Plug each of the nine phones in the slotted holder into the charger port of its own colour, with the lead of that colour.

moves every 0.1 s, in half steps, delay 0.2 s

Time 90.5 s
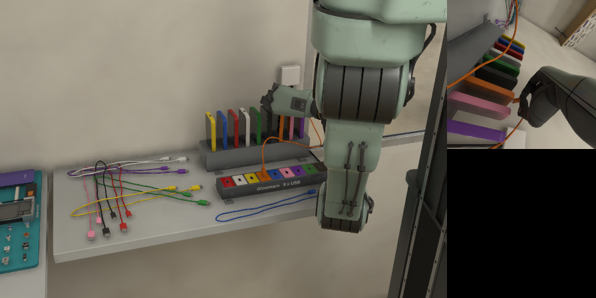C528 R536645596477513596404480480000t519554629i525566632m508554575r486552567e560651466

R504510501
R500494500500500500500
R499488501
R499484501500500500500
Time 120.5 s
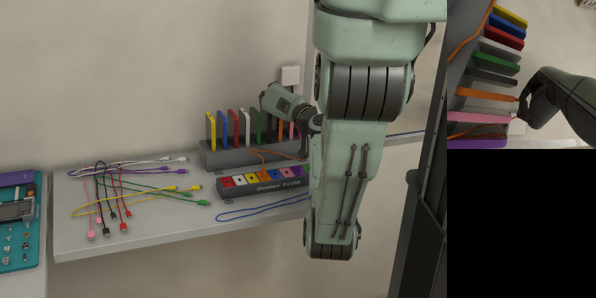C528 R538645597513514598408465517000t519550628i525561630m508554575r486551567e552659453

R500496500t503488501i498514500m500499512r500500508
R500494497t504486503i498516502r500499507
R500492494t503489502i498512502m500501506r500499504
R498490487t501496501i500503501
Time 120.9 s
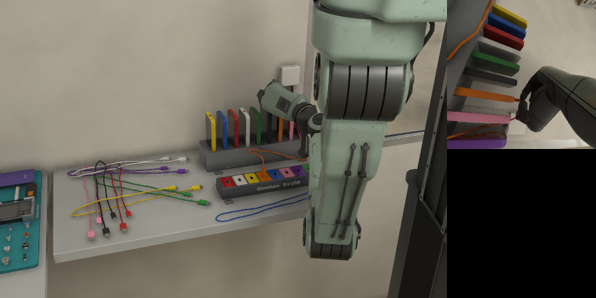C528 R538644597513515598408465517000t521543628i524570629m508552585r486550576e552659453

R496486478t499500500i500499500
R489484461494498500500m500500501
R481486446487496499500
R473488434480496498500
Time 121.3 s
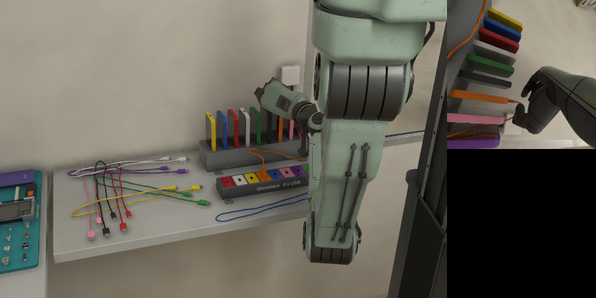C528 R537642593512515598408465517009t522536629i524576631m508553589r486548579e552659451

R466492424472494499500
R457500416462492501500
R451512411453492498500
R447522410446490497500
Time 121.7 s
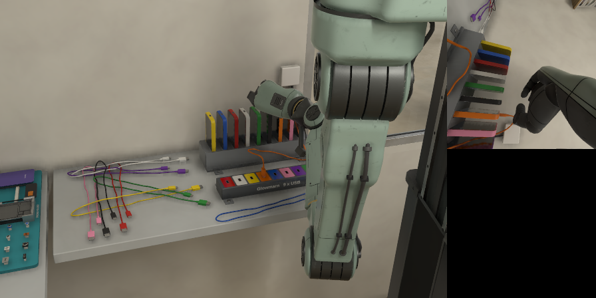C528 R530640577509533594407469519008t522537629i524576631m508553590r486548579e550662442

R444530410442488499500
R441538413439488499500
R440546411438488498500
R440552411436486499500
